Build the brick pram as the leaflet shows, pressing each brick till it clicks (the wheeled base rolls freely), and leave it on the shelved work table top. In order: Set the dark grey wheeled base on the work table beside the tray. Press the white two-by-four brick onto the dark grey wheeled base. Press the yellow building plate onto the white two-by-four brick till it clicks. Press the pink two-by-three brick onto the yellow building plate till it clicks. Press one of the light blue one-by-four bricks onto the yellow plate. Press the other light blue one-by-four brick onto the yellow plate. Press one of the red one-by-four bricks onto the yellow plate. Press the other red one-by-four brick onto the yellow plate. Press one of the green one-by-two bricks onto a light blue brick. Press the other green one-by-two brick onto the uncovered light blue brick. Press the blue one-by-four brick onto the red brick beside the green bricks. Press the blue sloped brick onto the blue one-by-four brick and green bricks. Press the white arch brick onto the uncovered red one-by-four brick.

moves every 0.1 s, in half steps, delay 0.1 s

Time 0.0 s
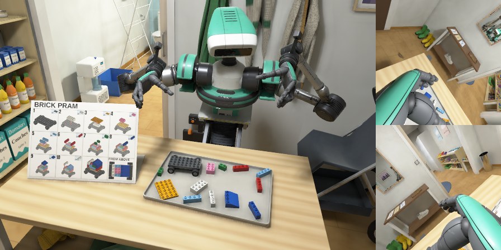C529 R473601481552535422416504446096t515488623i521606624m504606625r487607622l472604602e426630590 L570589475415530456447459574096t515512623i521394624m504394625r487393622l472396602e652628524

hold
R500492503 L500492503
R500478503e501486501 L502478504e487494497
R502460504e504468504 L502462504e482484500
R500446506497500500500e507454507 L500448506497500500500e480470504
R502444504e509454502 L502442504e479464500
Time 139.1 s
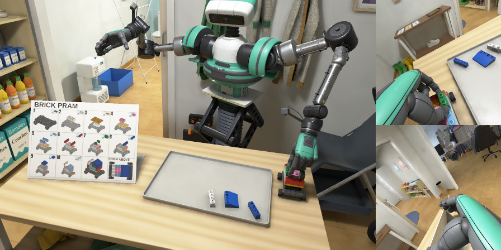C529 R424574540506535406400504495096t515488623i521606624m504606625r487607622l472604602e442604657 L595657453478598504521501598014t519474624i517434625m507455562r490457556l478459551e647557529

hold
hold
L501510501
L501506501
hold
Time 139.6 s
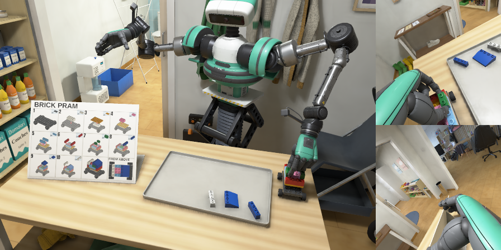C529 R424574540506535406400504495096t515488623i521606624m504606625r487607622l472604602e442604657 L595658453478598504521501598014t518474624i517434625m507455562r490457556l478459551e648558529

hold
hold
hold
L501504501t501484496i501517495
L501500501t501500500i500501500
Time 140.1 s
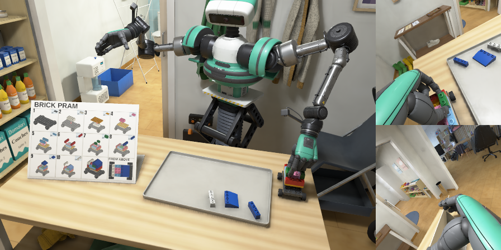C529 R424574540506535406400504495096t515488623i521606624m504606625r487607622l472604602e442604657 L595657453478598504521501598014t518474624i517434625m507455562r490457556l478459551e648558529

L501500501t500501500i500499500
L501500501t500501500i500498500
Lt500501500i500498500
L501496501t500502500i500498500
L500490500t499508500i500492500m500501504r500501502l500501503
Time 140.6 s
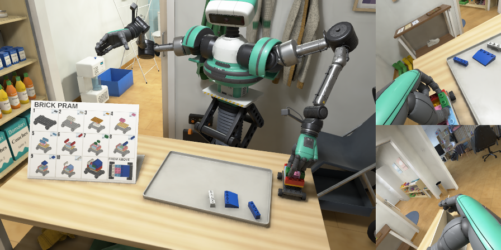C529 R424574540506535406400504495096t515488623i521606624m504606625r487607622l472604602e442604657 L595657454479598504521500598019t518477624i517430626m507455562r490457556l478459551e647557529

L500482500t498512500i499487500m500502507r500502506
L500470500t498516500i499483500m500501509r500501505l501502506e491474510
L496458499t498515500i498485500l501501503e495476517
L479462487500494497500m499500504r500500502e490484502
L462480474501488493500r500500502l500500502e487506478
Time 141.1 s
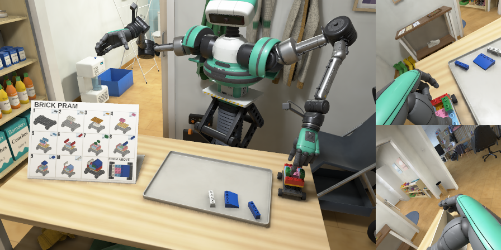C529 R424574540506535406400504495096t515488623i521606624m504606625r487607622l472604602e442604657 L594649453479598504520500598049t515497624i515409626m506457572r490459562l479461556e645552531

L442508460501482490500m500500502r500500502
L432528447499476489500r500500502
L427538443498474487500r500500502l500500502
L429538445498476487500
L442532454498478490500r500501501l501500501
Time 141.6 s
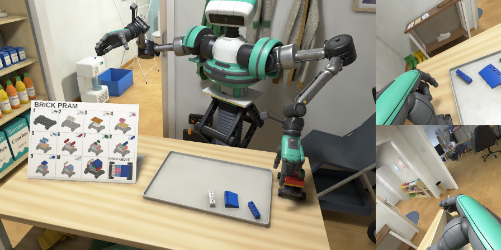C529 R424574539506535406400504495096t515488623i521606624m504606625r487607622l472604602e442604657 L579655442488599502503499600051t515499624i515408626m506457574r490459565l478461559e644567518

L458526463498480493500r500501501
L467522468498484493500e465682485
L460524467499486492500e438652485
L445528462499484492500e409622478
L441534464499482492500
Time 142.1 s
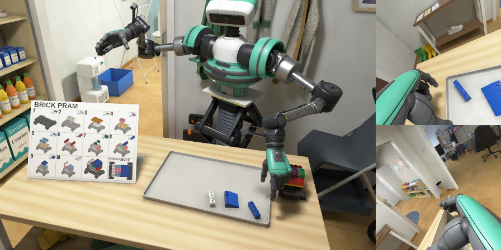C529 R424574540506535406400504495096t515488623i521606624m504606625r487607622l472604602e442604657 L567663431495600501485499599051t515499624i515408626m506457574r490460566l479461559e632617509

L448528468498486490500
L465526479498492493500
L482522490498496496500
L494516498
L500506500
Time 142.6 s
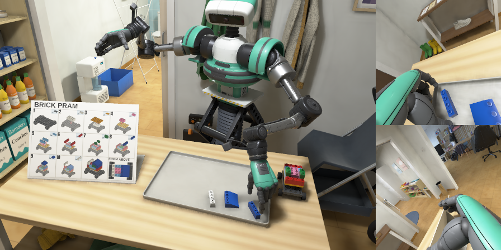C529 R424574540506535406400504495096t515488623i521606624m504606625r487607622l472604602e442604657 L559669426500600500477500597051t515499624i515408626m506457574r490460566l479461559e619625506

hold
hold
L499506501
L499514501
L499524501
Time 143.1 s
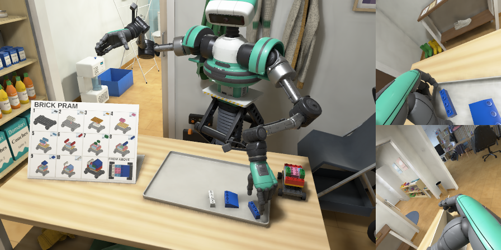C529 R424574540506535406400504495096t515488623i521606624m504606625r487607622l472604602e442604657 L559671426500600500477500597051t515499624i515408626m506457574r490460566l479461559e618626506

L500528500
L500524500
L500516500
L501508501
hold
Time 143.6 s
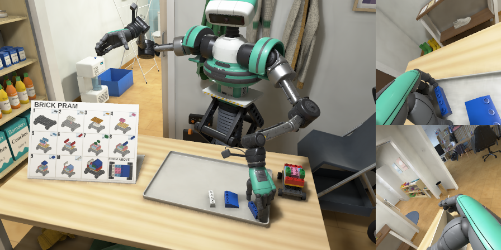C529 R424574540506535406400504495096t515488623i521606624m504606625r487607622l472604602e442604657 L559676426500600500477500597051t515499624i515408626m506457574r490460566l479461559e618627507

L500500500
hold
Lt500497500i500501500
Lt500491500i500507500
Lt500487500i500510500
Lt500495500i500510500
Lt500501500i500499500
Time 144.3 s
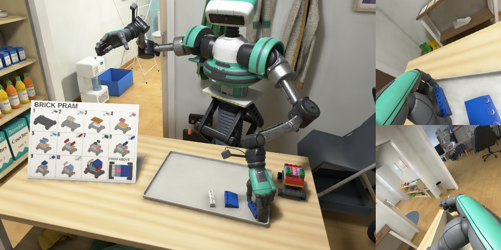C529 R424574540506535406400504495096t515488623i521606624m504606625r487607622l472604602e442604657 L559676426500600500477500597040t515491624i515414626m506457574r490460566l479461559e618627507

Lt501488499i501511499m500500499r500500499l500500499
Lt501473496i502523497m500500497r500500497l500500497
Lt502464493i503533493
L500498500m500500497r500500497l501500497
L500492500t503464492i504535492m500500497r500500497
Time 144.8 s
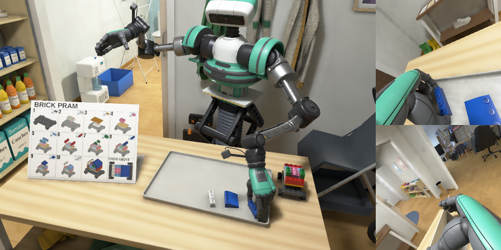C529 R424574540506535406400504495096t515488623i521606624m504606625r487607622l472604602e442604657 L559676426500600500477500597037t515489624i515417625m506457571r490460563l479461556e618627507

L501482501500502503500m500500497r500500497l501499498
L504466504500506503500m500500497r500500497l500500498
L509458505500512500500
L517460507500522500500t504465492i502534492m500500497r500499497l500500498
L523470510500532500500t504466493i501533493m500500497
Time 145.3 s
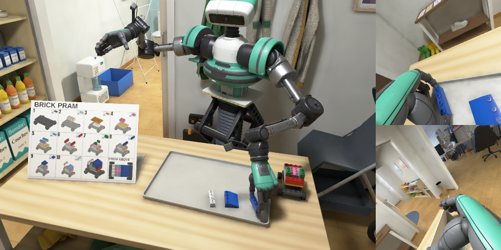C529 R424574540506535406400504495096t515488623i521606624m504606625r487607622l472604602e442604657 L561668427500600500486500599036t514488624i517416626m507457567r490460559l479460553e623623507

L526476513500538500500t504468493i501532493m500500497
L526480513500538500500t504469493i502531494m500499498r499499499l500499499
L526482513500538500500t503470494i503529495
L526484513500538500500t502471494i503528495m500499499r500499499l500499499
L526484513500540500500t501473495i503527496r500499499l500499499e546420509
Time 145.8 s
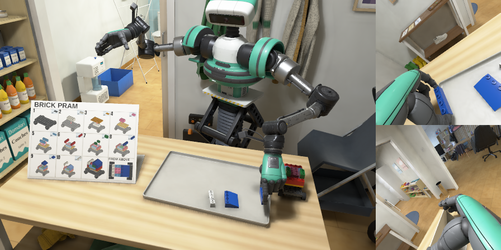C529 R424574540506535406400504495096t515488623i521606624m504606625r487607622l472604602e442604657 L567663430500600500520500598037t516488625i514416625m506455563r490458557l478459551e637611510

L526482513500540500500i503526496e539408508
L528482514501538501500r500499499
L526482513501538501500
L525484514501538501500
L526484513500538500500t500472495i502528495
